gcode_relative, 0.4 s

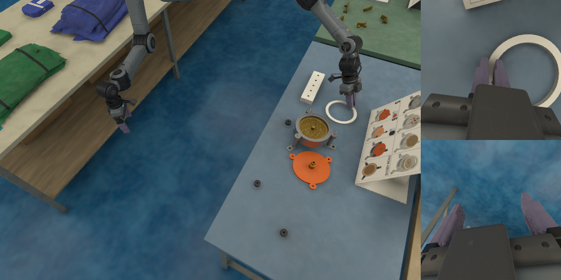R 483 -325 30, 9 11 -99, -99 -9 -9, 94. L 423 764 20, 38 28 -88, 60 -80 1, 11. Base. Camera 1257 115 1041, -54 -3 -84, 2 100 -5

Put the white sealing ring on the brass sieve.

T2 G91 G1 X3.7 Y-4.1 Z47.7 A0.2 B0.2 C-0.1 S0.0
